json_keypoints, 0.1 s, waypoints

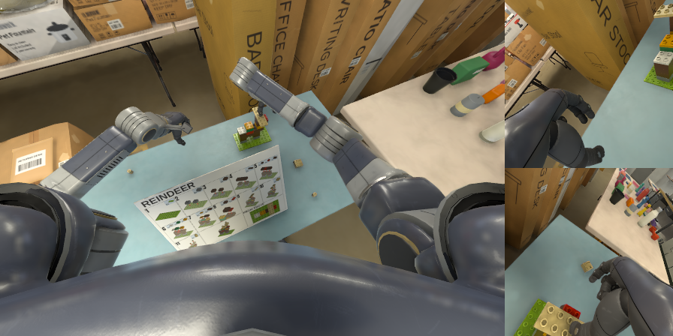R 590 -72 939, 1 4 -100, 35 -94 -3, 46, tips 16 6 124, 15 90 124, 6 44 74, -10 40 66, -21 39 60. L 473 251 944, 0 -1 -100, -100 7 0, 44, tips 15 -17 124, 23 -76 126, 6 -76 125, -10 -41 66, -22 -39 60. Base. Head 0 66. Camera 90 1 1507, 41 0 -91, 0 -100 0
{"right": {"points": [588.7, -76.7, 1059.2, 578.0, -41.8, 940.3, 601.1, -103.1, 938.3], "thumb": [16.4, 6.2, 123.7], "index": [15.1, 89.8, 124.4], "middle": [6.3, 43.6, 74.2], "ring": [-9.8, 40.4, 65.9], "little": [-21.5, 38.9, 59.6]}, "left": {"points": [472.6, 252.0, 1063.5, 441.3, 253.2, 943.4, 504.7, 248.8, 943.7], "thumb": [15.2, -17.4, 124.5], "index": [23.4, -76.0, 125.5], "middle": [6.3, -75.8, 125.3], "ring": [-10.0, -40.5, 65.9], "little": [-21.7, -39.1, 59.5]}, "base": [0.0, 0.0, 0.000], "head": [0.000, 1.152]}

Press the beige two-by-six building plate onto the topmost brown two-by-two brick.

{"right": {"points": [591.1, -72.0, 1056.3, 578.7, -38.1, 936.3, 604.6, -105.8, 936.4], "thumb": [10.8, -1.0, 123.6], "index": [15.2, 89.2, 124.6], "middle": [6.3, 43.8, 72.7], "ring": [-9.9, 39.7, 65.3], "little": [-20.8, 38.9, 59.1]}, "left": {"points": [473.5, 252.7, 1063.4, 441.7, 254.1, 943.3, 505.9, 249.5, 943.5], "thumb": [14.9, -16.8, 124.5], "index": [24.4, -75.7, 125.5], "middle": [6.2, -75.6, 125.1], "ring": [-10.0, -40.6, 65.6], "little": [-21.4, -39.1, 59.6]}, "base": [0.2, -0.1, 0.001], "head": [-0.003, 1.144]}
